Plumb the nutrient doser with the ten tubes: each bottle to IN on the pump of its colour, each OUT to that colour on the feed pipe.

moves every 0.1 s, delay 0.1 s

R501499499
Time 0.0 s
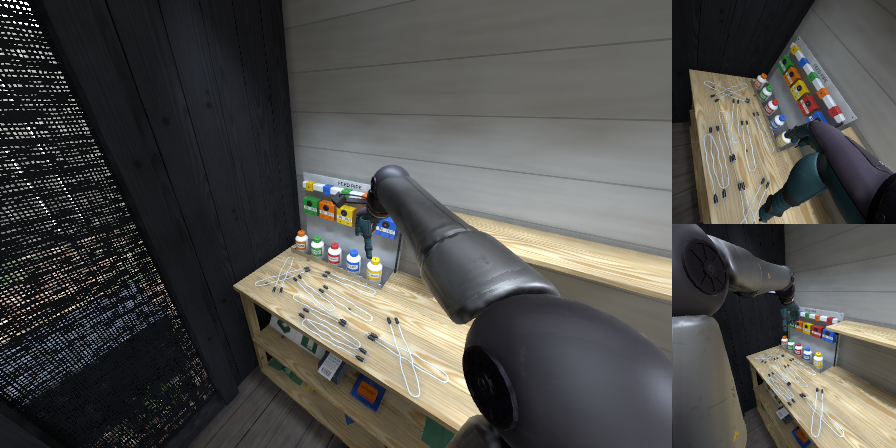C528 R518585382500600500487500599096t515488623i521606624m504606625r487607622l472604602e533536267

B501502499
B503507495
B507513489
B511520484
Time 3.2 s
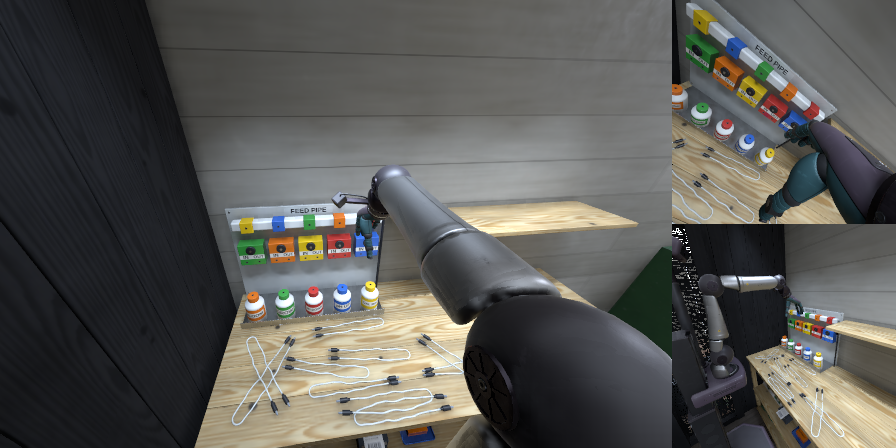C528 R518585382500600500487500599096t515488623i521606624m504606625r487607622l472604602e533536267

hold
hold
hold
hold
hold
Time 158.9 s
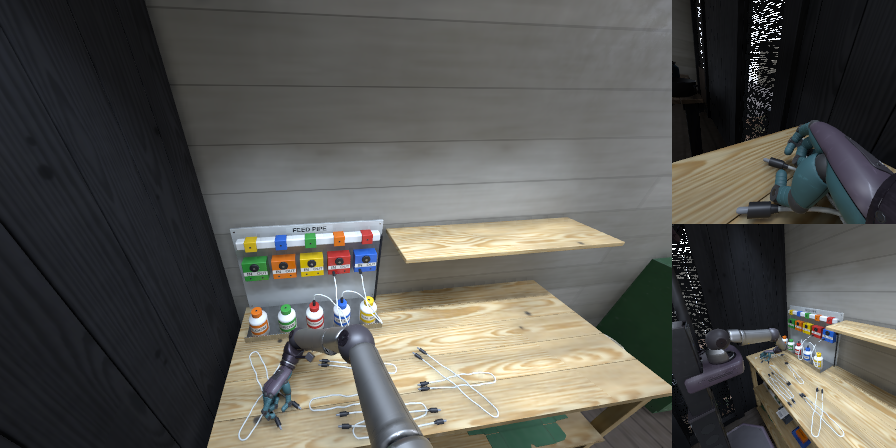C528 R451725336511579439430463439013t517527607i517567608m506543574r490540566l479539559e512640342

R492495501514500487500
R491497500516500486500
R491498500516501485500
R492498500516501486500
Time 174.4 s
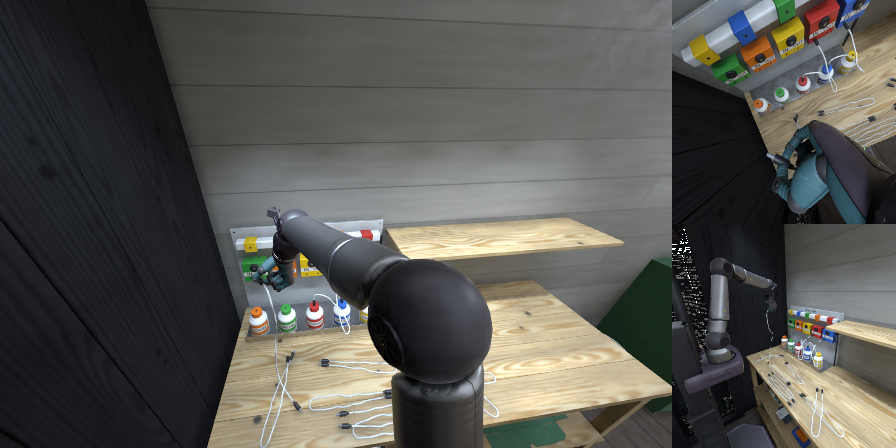C528 R446607365422559479540572557001t519535606i518557608m506546562r490544555l478543550e519539281

R527487496496523504500m500499501r500500501l500499501
R520492496497516503500
R512496497
hold
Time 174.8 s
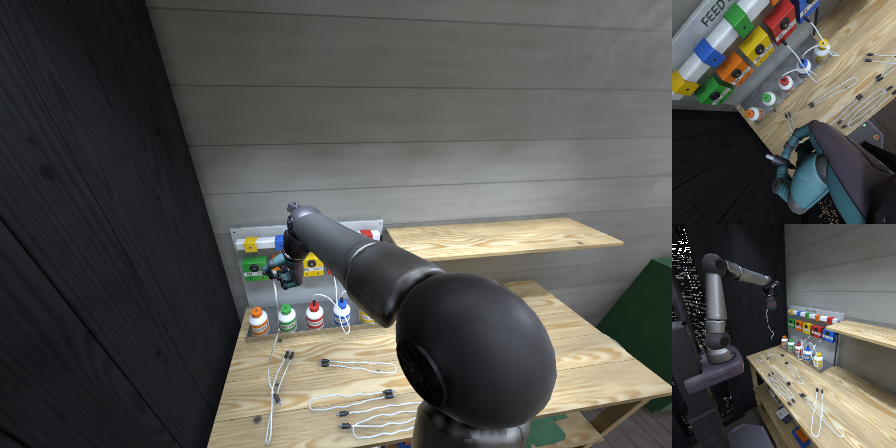C528 R453602365416555498549577541001t518534606i520556609m506545561r490544555l478542550e523537274

hold
hold
hold
R511499497499508501500
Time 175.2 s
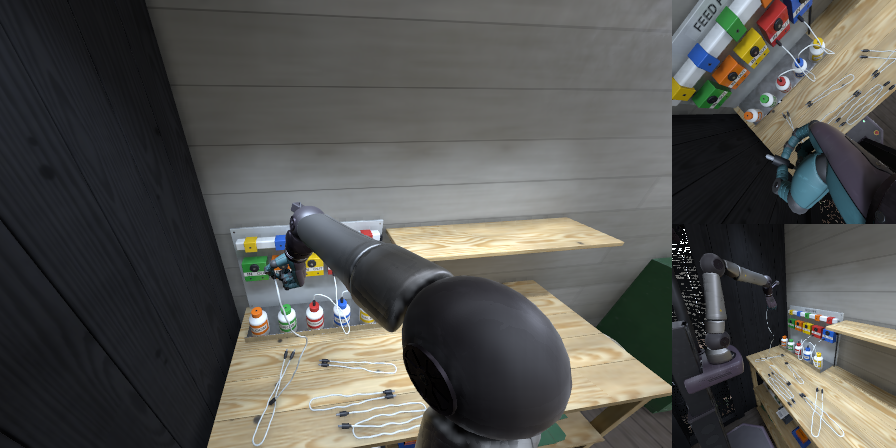C528 R454602365416555499550577539001t518534606i520556608m506545562r490544555l478542550e523537273

R521498495498515503500
R530499492497521505500
R532500491497523506500
R532501492498524506500
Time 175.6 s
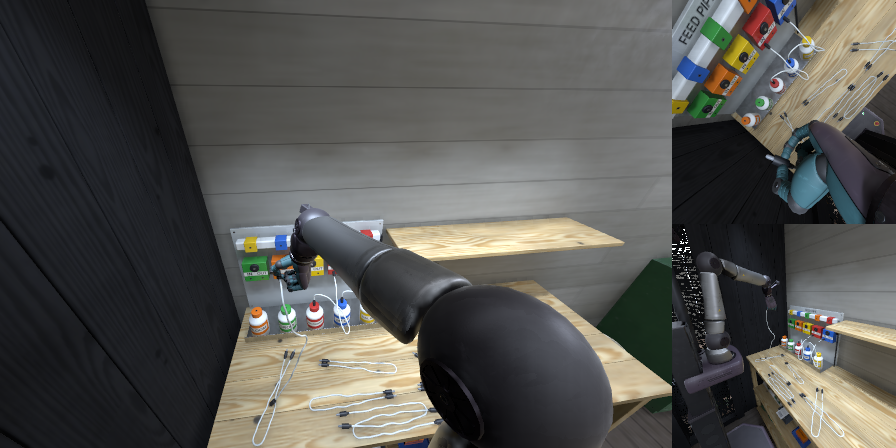C528 R459602364415552510553579531001t518534606i520556608m506545562r490544555l478542550e526536269

R531502495498524505500
R531504500498524506500
R529505509498522506500
R516507527498516507500
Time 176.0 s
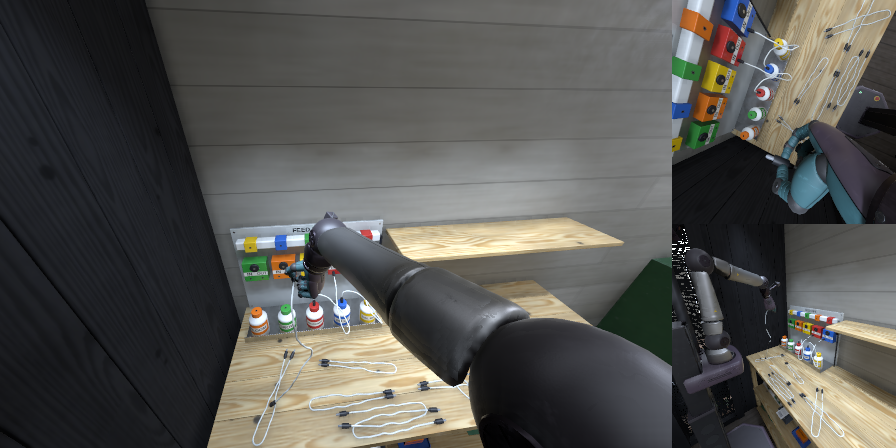C528 R469602363418547532553583514001t518534606i520556608m506545562r490544555l478542550e531535261

R499508544499508507500
R480510555499503508500
R468512557499501508500
R460516554499500508500t503519488i503481486m500500501r500499500
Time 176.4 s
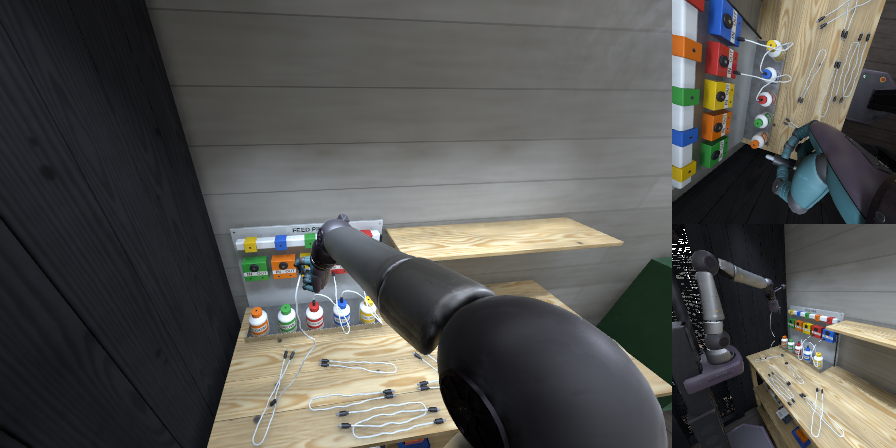C528 R471605376419541542548588506001t518534606i520556608m506545562r490544555l478542550e526536270

R457522548500500508500t504522486i504478484
R457530542500500509500t504525483i505476481
R458538536500500509500t504528480i506474478
R460547529499500509500t504530477i507473475
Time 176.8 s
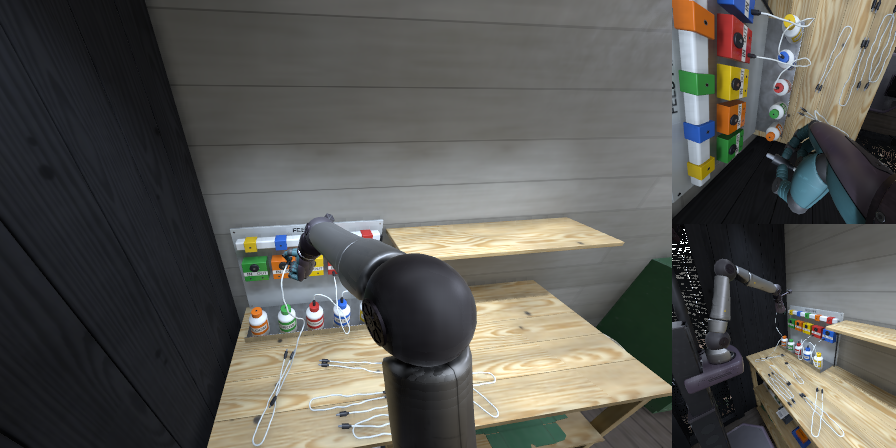C528 R457611393416534542540592504001t519534606i519556608m506545563r490543556l478542550e517542288

R464553523499500509500t504531476i508472474
R470559518499500509500i508471473
R476563515500500509500
R482567512500500508500
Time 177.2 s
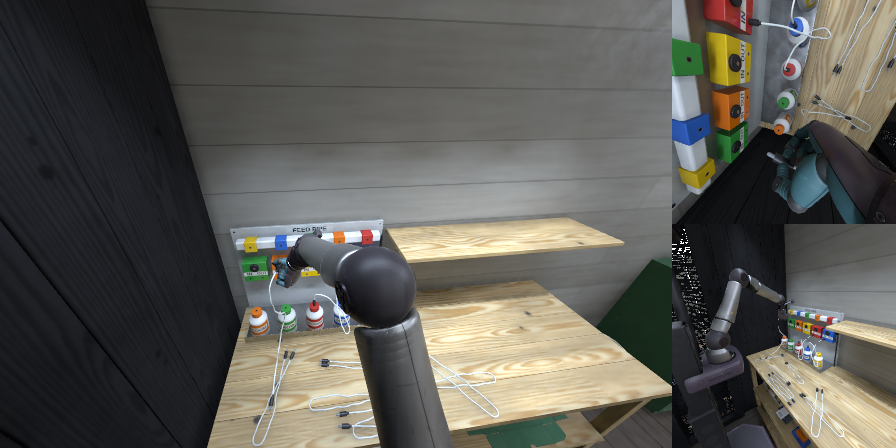C528 R444628402413526542530595503000t519536606i518558608m506545563r490543556l478542550e511550303

R487568511500500508500
R490568513499500507500
R492566518499500507500
R492558529
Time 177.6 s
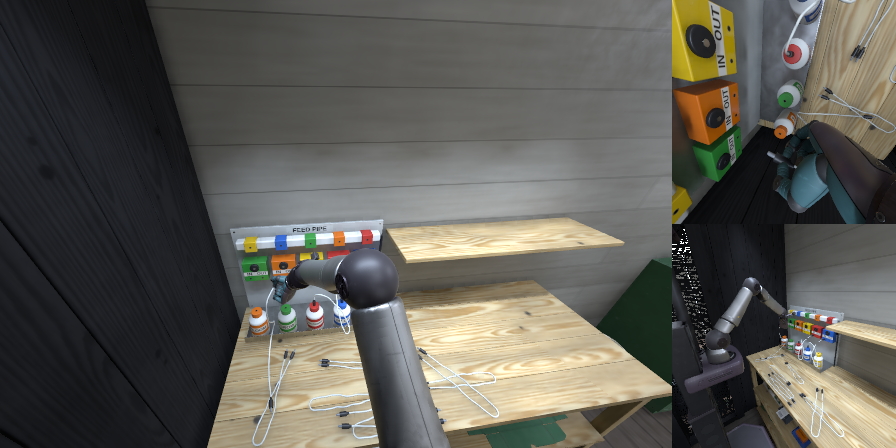C528 R438651407411518542521598502000t519537606i518558608m506545563r490543556l478542550e512562319

R492548542
R492533554
R492521557
R495510542
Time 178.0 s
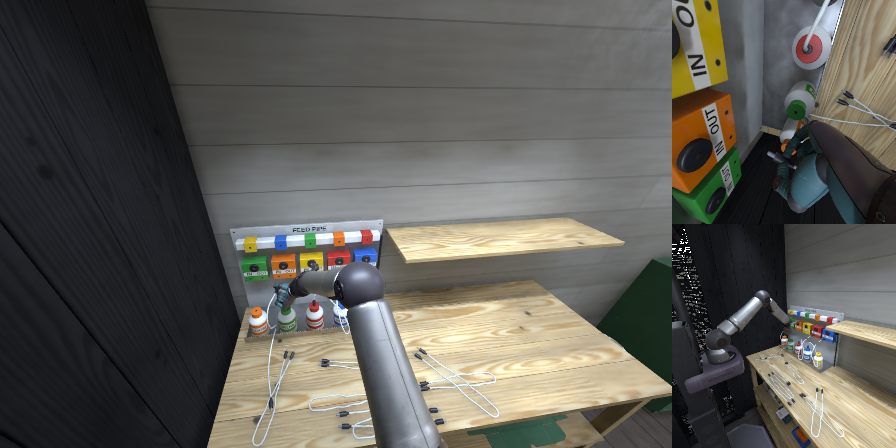C528 R435668420410515541517598502000t519537606i518558608m506545563r490543556l478542550e509581332

R498503522
hold
R501498500t504528477i508469472
hold
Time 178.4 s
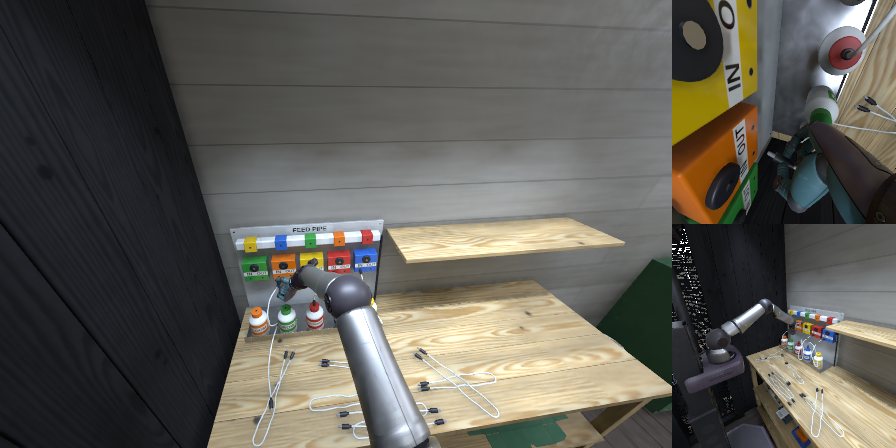C528 R433671431410515541517598502000t519537606i518558608m506545563r490543556l478542550e505591336

hold
hold
hold
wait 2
R499499503501497501500t503525481i507471476
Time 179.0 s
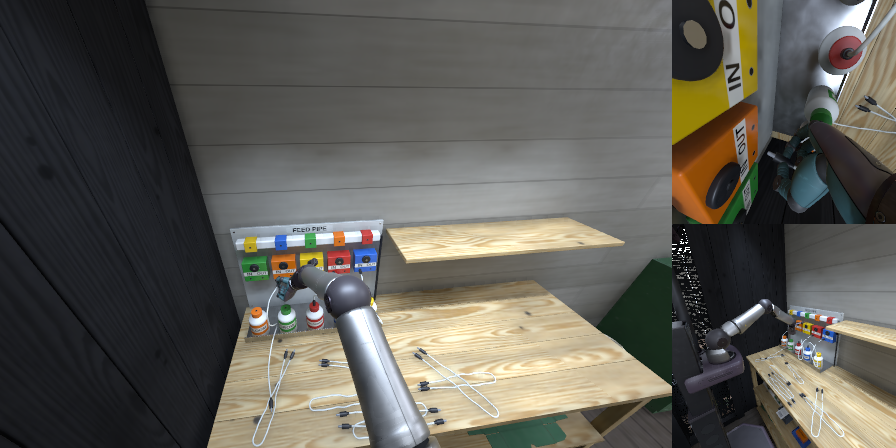C528 R433671431410515541518598502000t519537606i518558608m506545563r490543556l478542550e505591336

R497499508501493501500t503523483i507472478
R495499512501490501500t502522484i506474480
R495498512501489500500t502521485i506475481
R497499509t502520486i506475482
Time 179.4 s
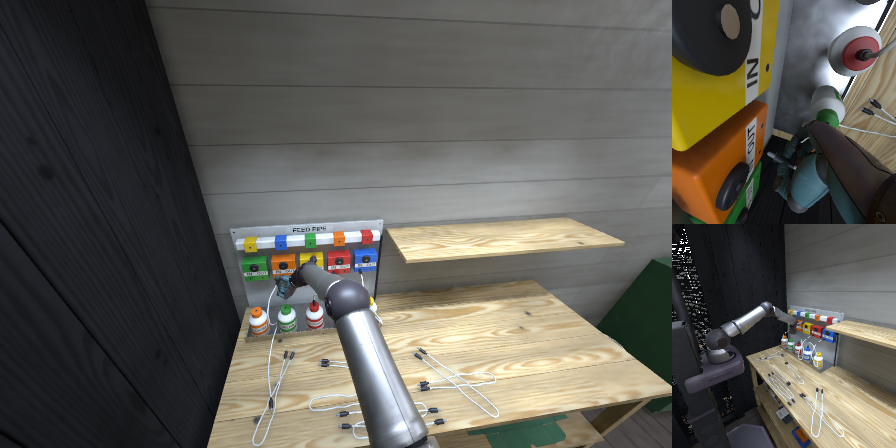C528 R432671434407514534516599504000t519537606i518558608m506545563r490543556l478542550e505596338

R499499507501496500500t502520487i506476483
R500499505t502520487
R501498504
R502498503
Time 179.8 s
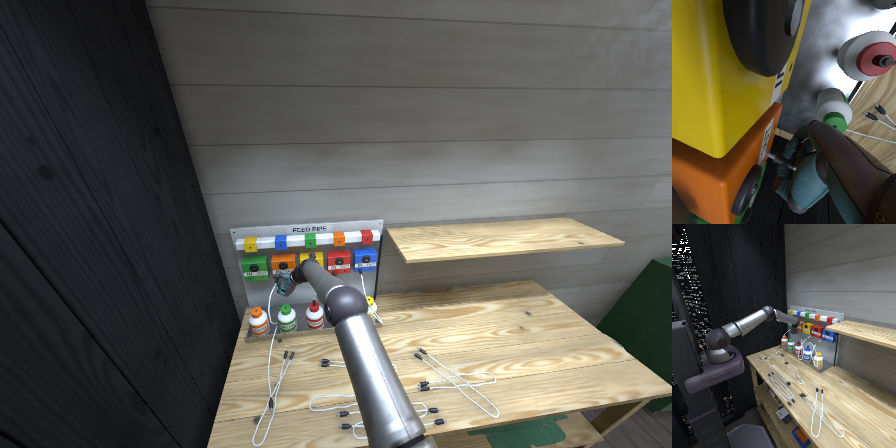C528 R431671436406514530517598506001t518536606i518557608m506545563r490543556l478542550e505603339

R503498502499500500500t502520487i505478483
R503497502
R504497502498501500500
R505496502498501500500
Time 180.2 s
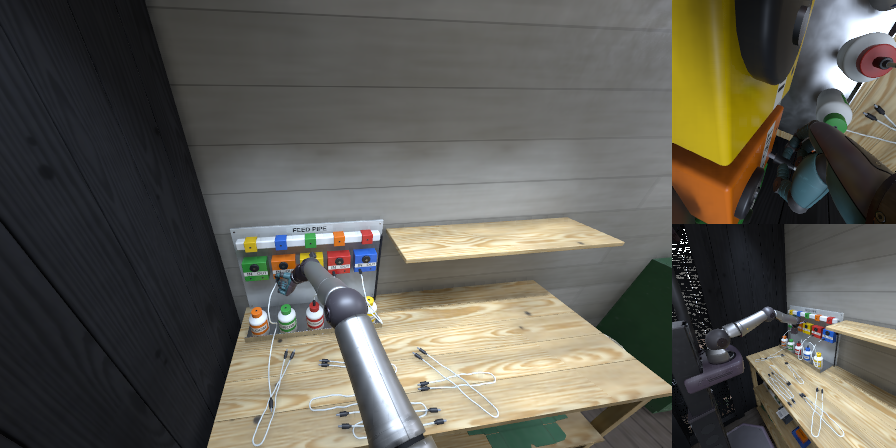C528 R431671437406515529517599504001t518535606i519557608m506545563r490543556l478542550e504605340

R506496503497501500500
R504496504497501500500
R503496504497501500500
R502496504497501500500
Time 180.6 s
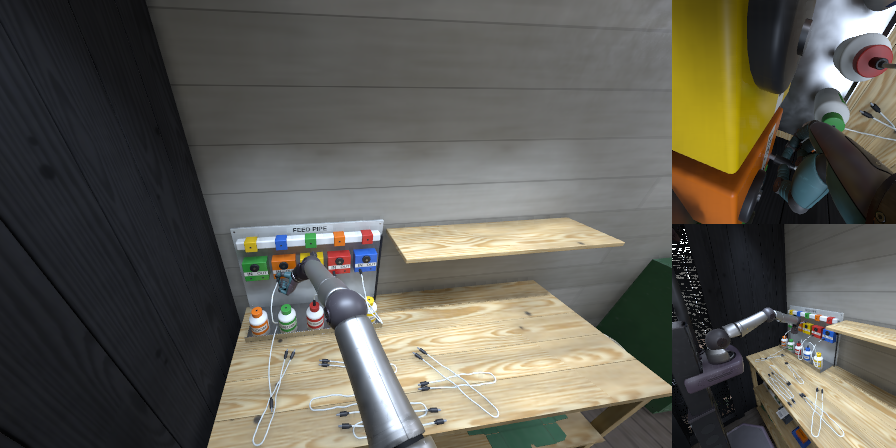C528 R432671437406516530517599500001t517535606i519557608m506545563r490543556l478542550e504606340

R502497505
hold
R502497504
hold
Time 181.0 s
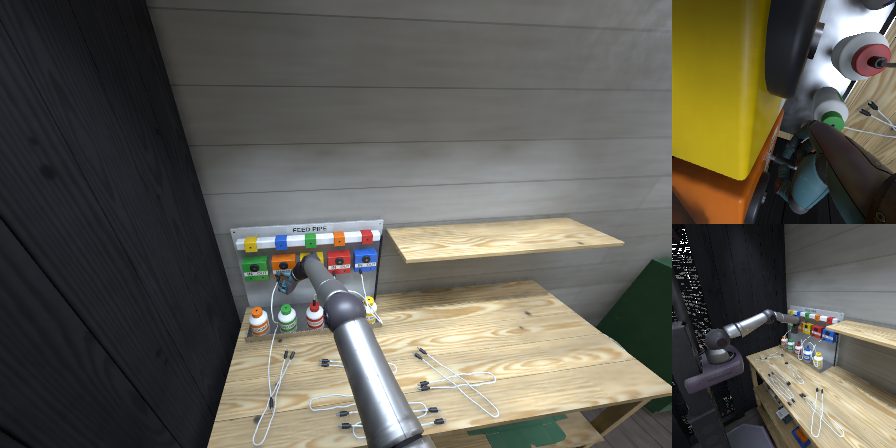C528 R432671438406517530517598498001t517535606i519557608m506545563r490543556l478542550e504609341

hold
hold
hold
R502496504500500500500t505525483i507474478
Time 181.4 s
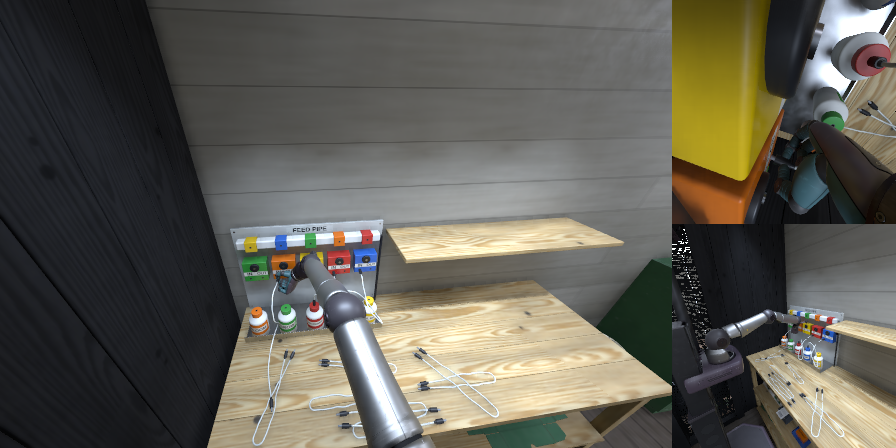C528 R431671438406517530517598497001t517535606i519557608m506545563r490543556l478542550e504609341

R502496504499500499500t505526482i507473477
Ri507473476
R502497504
R503498502506500501500
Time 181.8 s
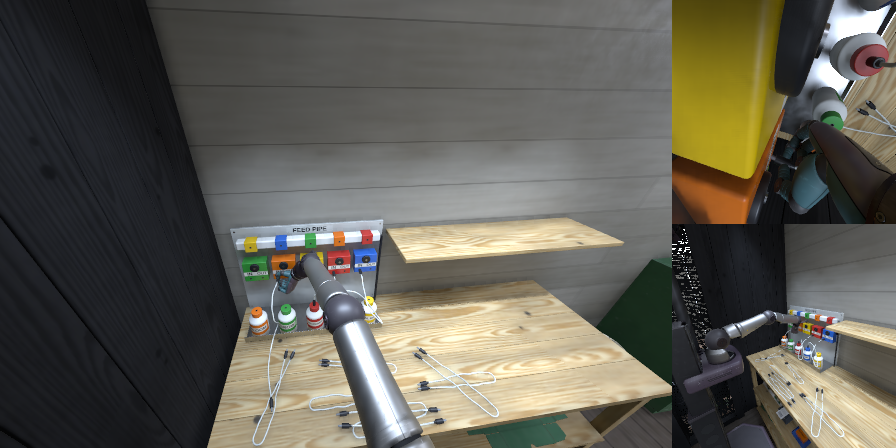C528 R431671439406519529518598496001t516536606i518557608m506545563r490543556l478542550e503611341

R503499499511499502500t504521487i505477483
R503499498511499502500t502508497i502491496
R503498498t500499500i500501500
Rt499497500i499503500
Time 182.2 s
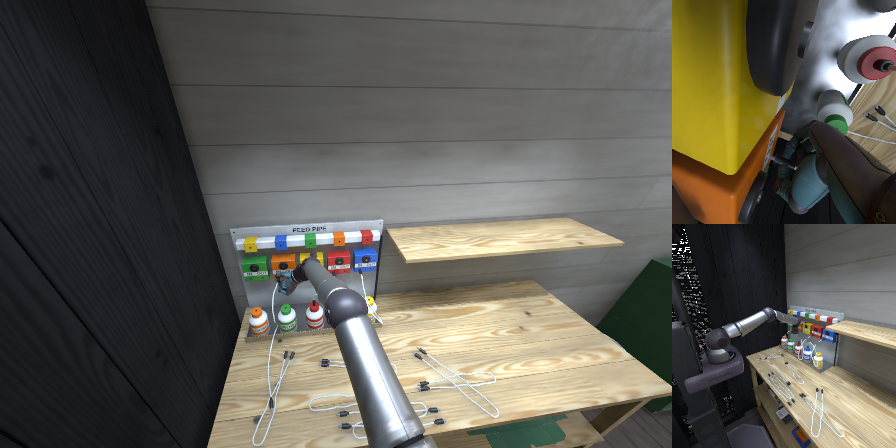C528 R432671438406514530516599505001t517535606i519557609m506545563r490543556l478542550e505606340

Rt499496501i499504500
Rt500497500i500502499
Rt500499499
Ri500501499m500499503r500498502l501499502
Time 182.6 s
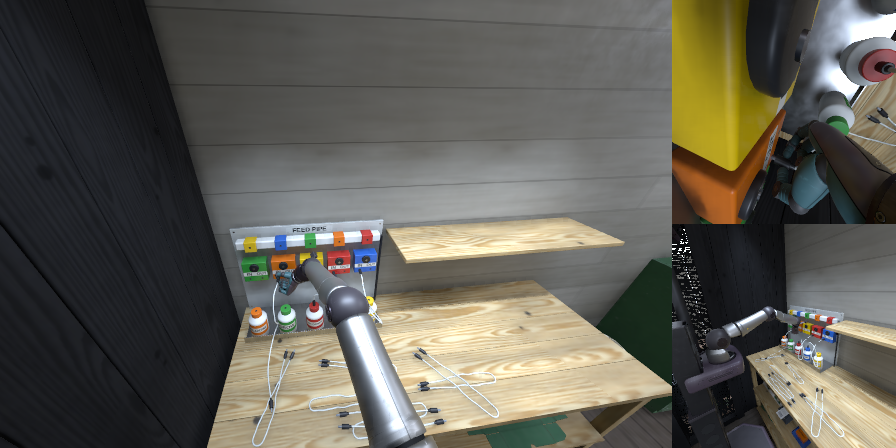C528 R432671437406514530516598507007t516531607i518561608m506545563r490543556l478542550e505604340

R501499497t501501500m500498507r500499504l501499503
R501499492498503500500m500498507r500499504l501497504
R501499487496506500500m500499507r500499507l501499505
R501498488496506500500m500500505r500499505l500499503
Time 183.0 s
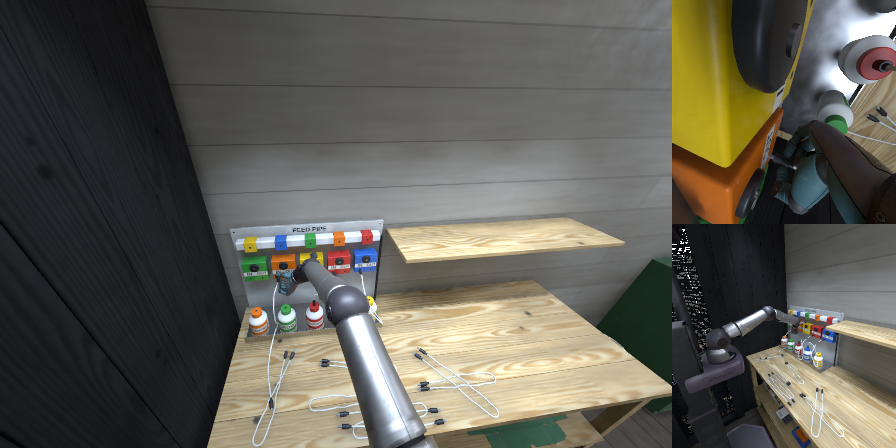C528 R432671436406514531516598505006t517532606i518562608m506543569r490542559l478539554e505603339

R501499492m500501503r500500504l500500502
Rm500501502r500500502l500500502
Rr500500502
Rm500500501
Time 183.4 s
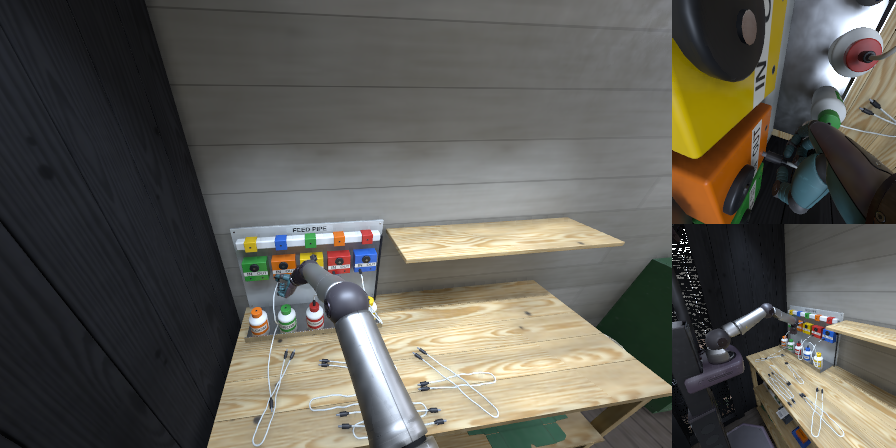C528 R432671434408515535517599502006t517532606i518562608m506544573r490541564l478539557e505598338

Rt500505500i500495500l501500502
hold
hold
Ri500495500
Rt500496500i500499500
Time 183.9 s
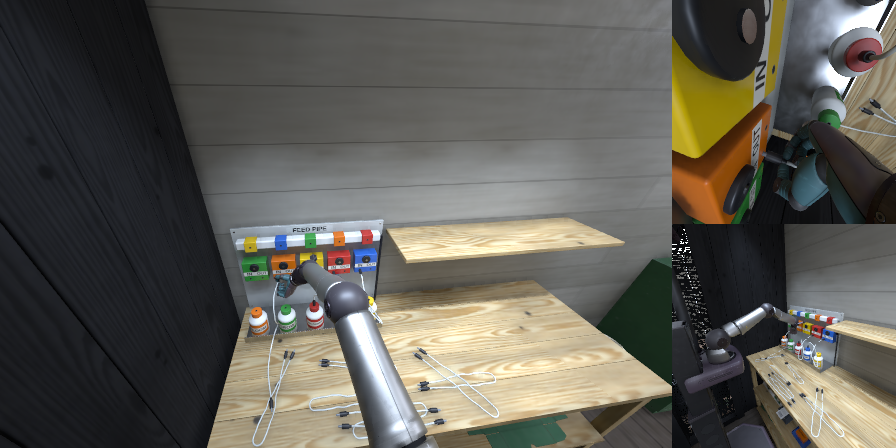C528 R432671434408515535517599502000t517536606i518558608m506543574r490541566l479539559e505598338

Rt501505496i502492495m500500499r500500499l500500499
Rt502512492i503487491m500500497r500500497l500500497
Rt502512493i503489493
Rt501512493i502488493m500500497r500500497
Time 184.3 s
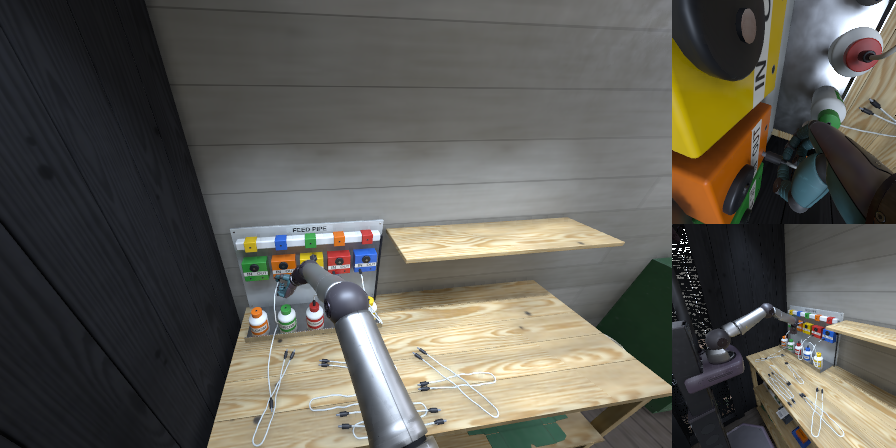C528 R432671434408515535517599502000t518536605i519555607m507543573r490541565l479539558e505598338

Rt502512494m500500497r500500497l501501498
Rt502513493i503488493m500500497l501501498
Rt502515492i503486492m500500497r500500497l501501498
Rt502516490i503485490m500500497r500500497l500500498
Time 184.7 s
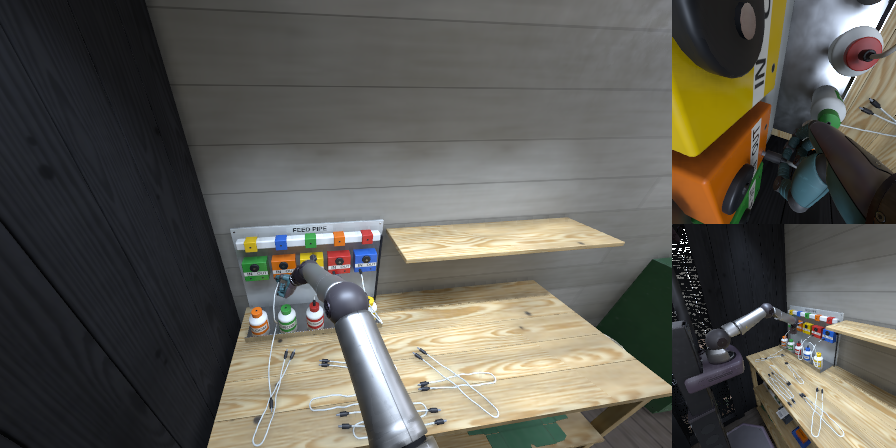C528 R432671434407515535517599502000t518537605i519554607m507544569r490541561l479540555e505598338

Rt502518489i503484489m500500497l500500498
Rt503520487i504481487m500500497r500501497l500500498
Rt503524483i505478483m500500497l500501498
R500498501t504525481i506476481m500501498
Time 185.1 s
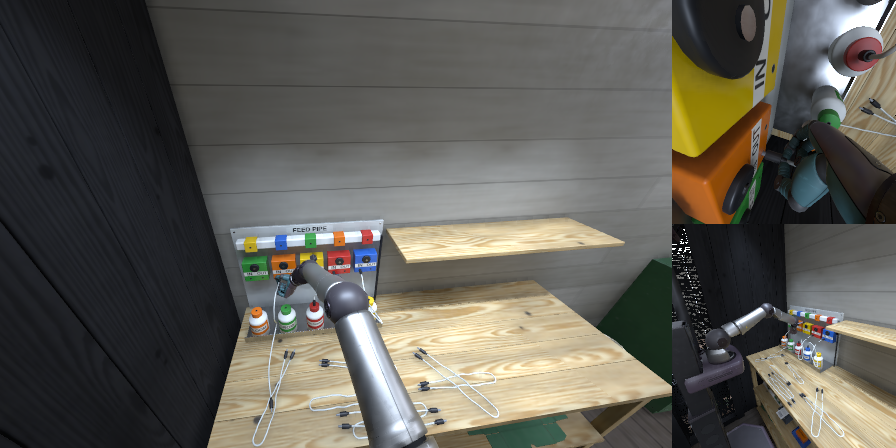C528 R432671434407515535517599502000t518539605i519553607m507544565r491541558l479540553e505598338

R499498503t504526481m500501498r499501499
R498497505t504523483i506477481l500501499
R499497506t505525481i506477480r499501499
R500497508r500501499
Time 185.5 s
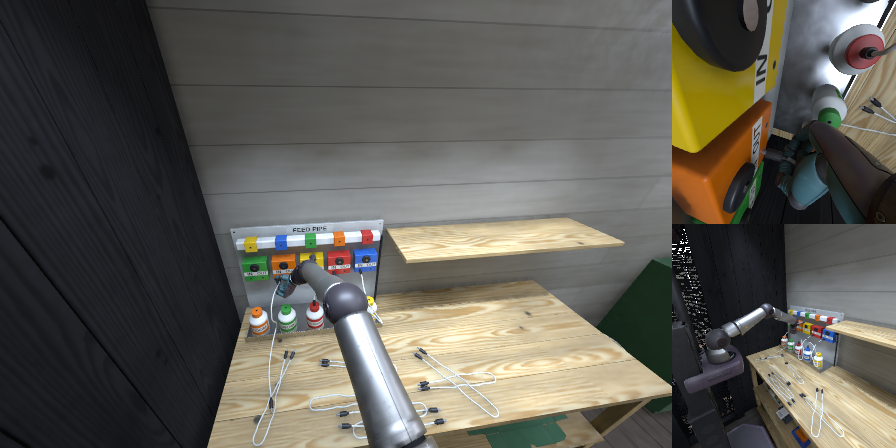C528 R431671435407515535517599501000t518542604i519550606m507545563r490542557l479541551e504599339

R500497509t505526479i506476478
R501497510
R502496510
R503496509
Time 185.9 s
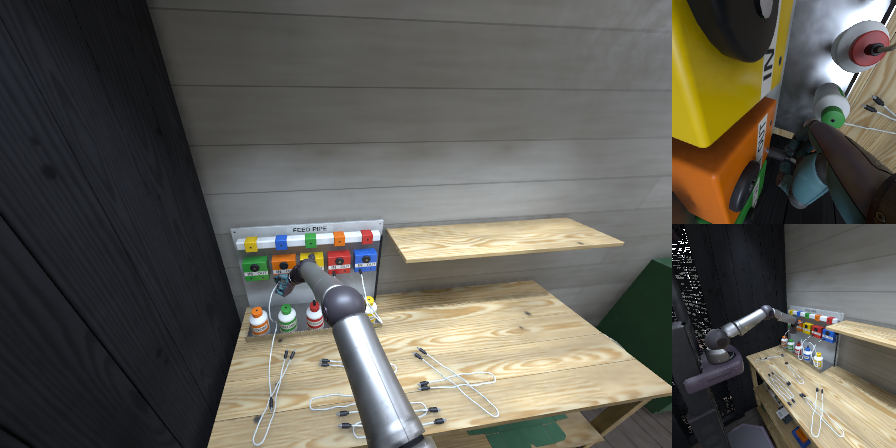C528 R430670437408515535517599501000t518543605i519551607m507545562r490543556l478542551e503602339

R504496508
Ri506475476
hold
hold
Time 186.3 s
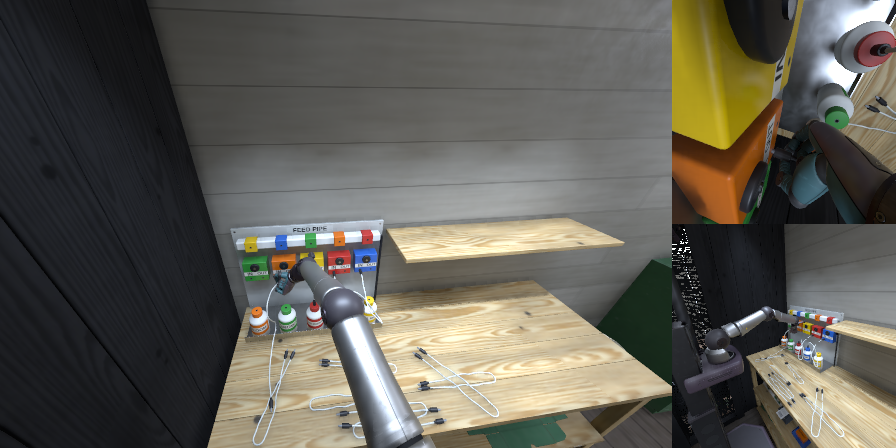C528 R429670438408515535517599501000t518543606i519551608m507545561r490543556l478542551e503604340

hold
R504498500
R503498496i506475477
R503498495501500500500t503518485i504482484m500499504r500499502l500499501
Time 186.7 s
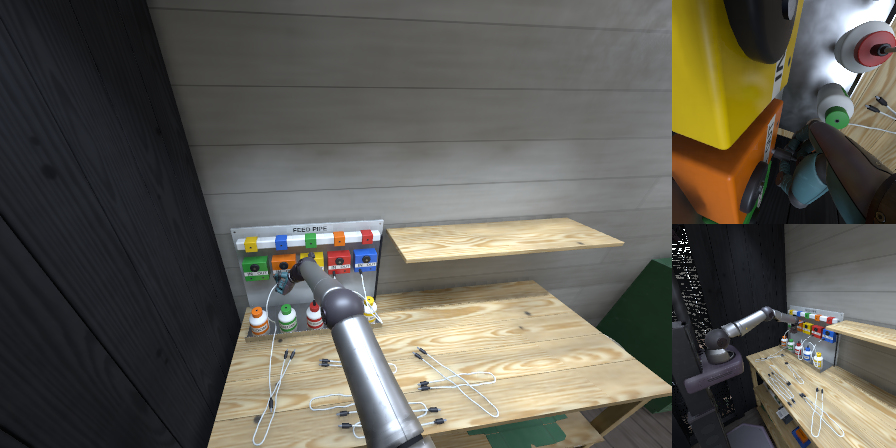C528 R429670438408515535517599501000t518543606i519551608m506545561r490543556l478542551e503604340

Rt501502497i501497495m500498508r500498506l501499503
Rt500491501i499510500m500498511l501498507
Rt500489501i498511500m500499511l500498505
Rt500490502i498510500m500500509r500500502l500499502
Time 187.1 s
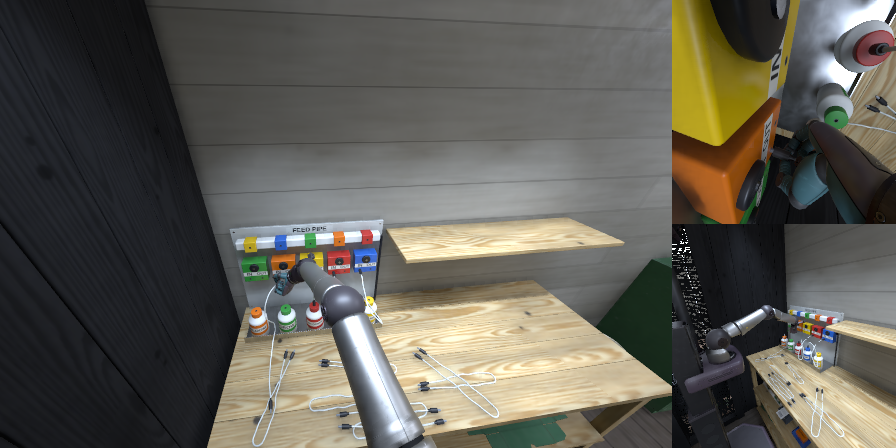C528 R429670436408515535516599502000t517541605i519554608m507543566r490541560l479541554e503601338

Ri499504498m499501507r500500502l500500502
Rt500498500i500501498m499501505
R502500499m499502505r500500502
R506501496i500498498r500500502l500500502
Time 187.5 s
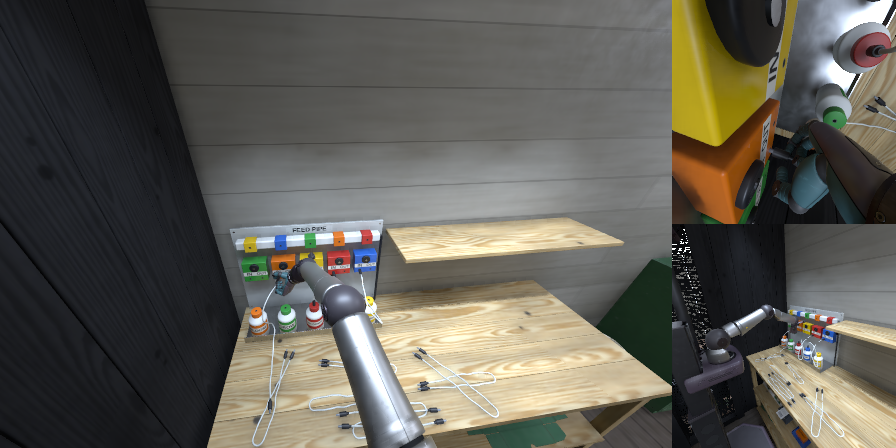C528 R430670436408515536516599502007t517532607i517565608m506543574r490541563l479540558e503601338

R511502493i500497499r500500502
R510501493i501496499m500501502
Ri501495499
R503499496i500498500m500500499
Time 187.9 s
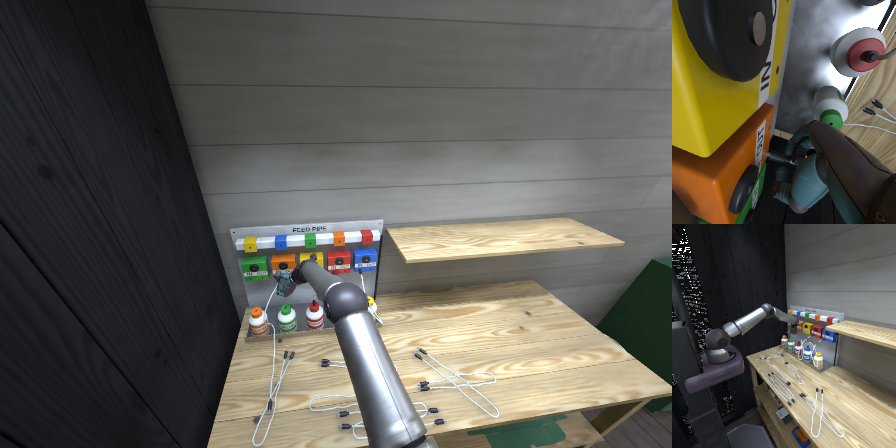C528 R432670435408515536517599502008t518531606i518564607m506544577r490541565l478539560e505598338

Rm500500498
hold
Rt500504500i500496501m500499498
hold
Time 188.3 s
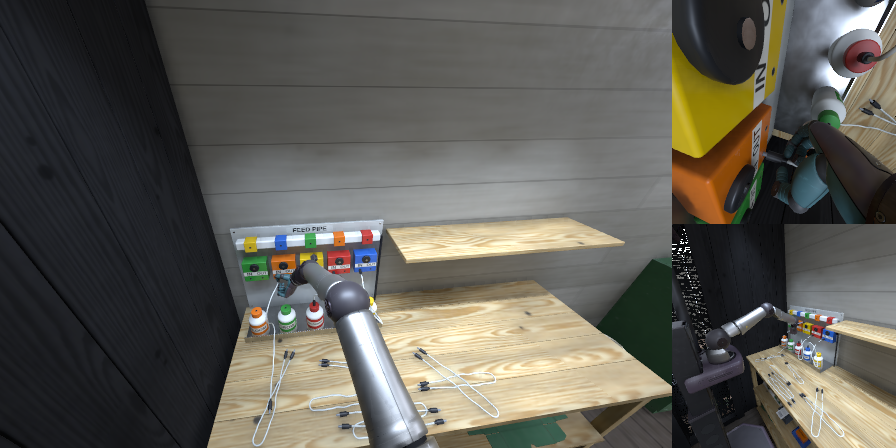C528 R432670434408515535517599502007t517531606i518562607m506544576r490541566l478540560e505598338

R501499499t500504500i501495500
Rt500503500i501494500
Ri500499500
R501499499t501502498i501495497
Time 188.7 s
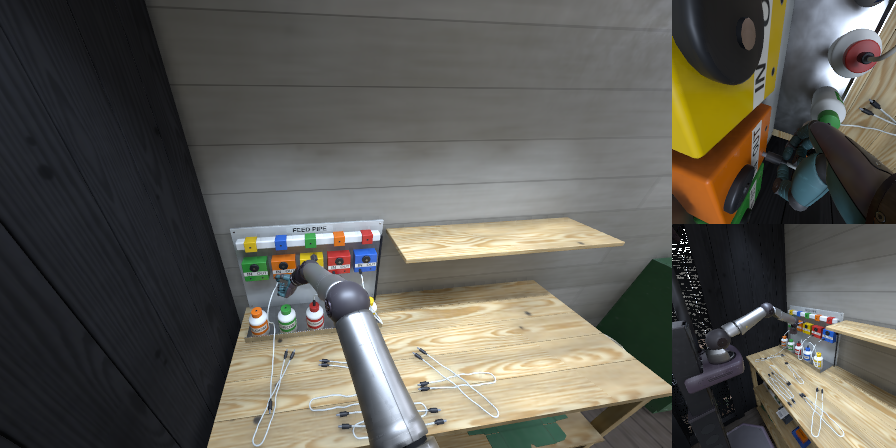C528 R432670434408515535517599502000t518535607i519558608m506543574r490541566l478540560e505598338

Rt502514490i503485489m500500498r500500498l501500498
Rt503523483i505477481m500500497r500500497
Rt504526480i506475479m500500497l501500497
Rt504526481i506475480m500500497r500500497
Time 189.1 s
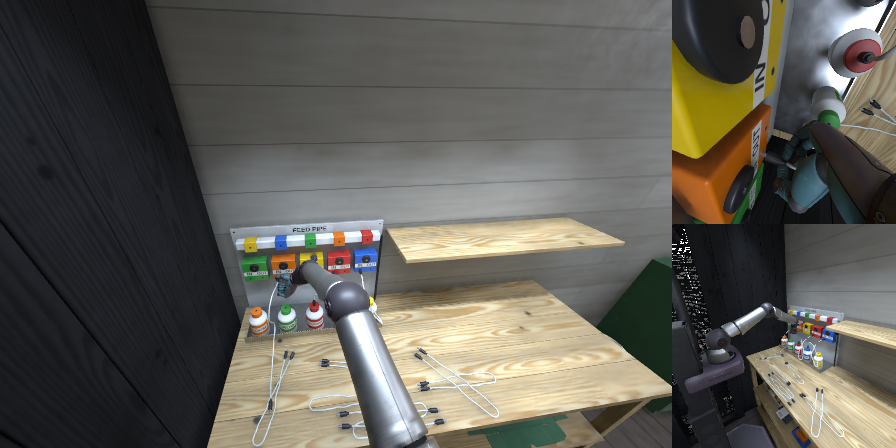C528 R432670434408515535517599502000t518535606i519557608m506543573r490541564l479540558e505598338

Rt503523485i505477484m500500497r500500497l501500498
Rt502518488i504481487m500500497l500500498
Rt502514491i504484490m500500497r500500497l500500498
Rt502513491i503486490m500500497l500500498
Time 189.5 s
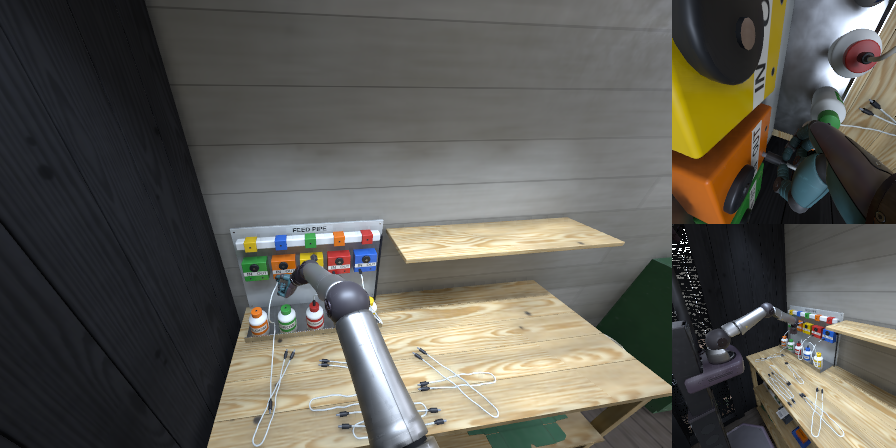C528 R432670434408515535517599502000t518536607i518557609m506543569r490541561l479540556e505598338

Rm500500497r500501497l500501498
hold
Ri503486491m500500497r500501498l500501498
hold
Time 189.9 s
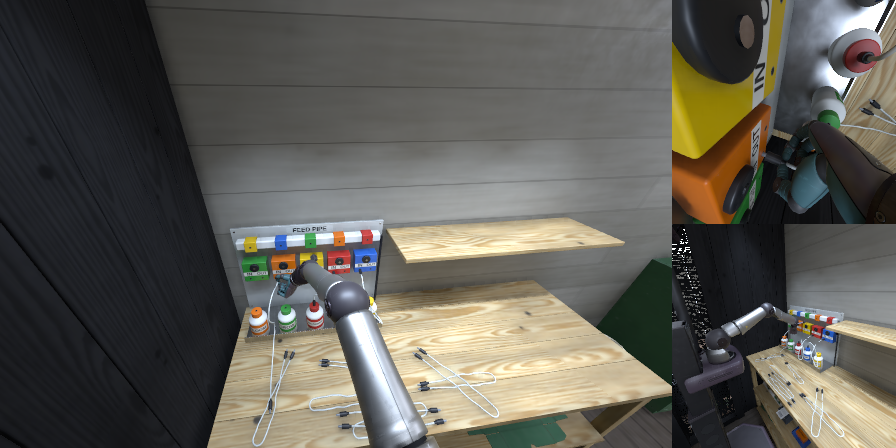C528 R432671434408515535517599502000t518535606i519557609m506543565r490541558l479541553e505598338

R502498499
Rm500501499r499501499l500501499
hold
hold
